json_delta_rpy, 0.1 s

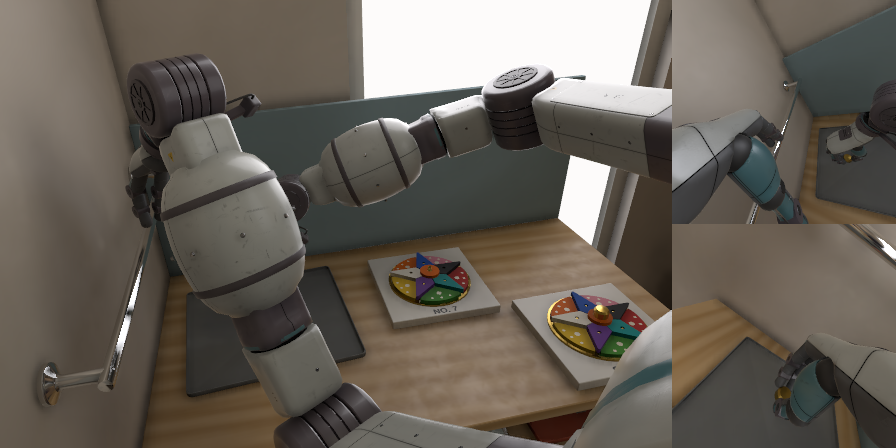R 796 -62 81, 2 1 -100, 55 84 2, 20, tips 21 36 153, 33 74 155, 9 79 154. L 723 71 360, 0 0 -100, -100 0 0, 119, tips 21 14 152, 30 -130 154, 6 -130 154. Base. Camera 104 377 723, 60 -63 -50, -74 -67 -5

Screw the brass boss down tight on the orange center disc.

{"right": {"position": {"x": -12.2, "y": -22.3, "z": 1.7}, "rotation": {"roll": 0.0, "pitch": 0.1, "yaw": 4.0}, "grip": 0.04}}
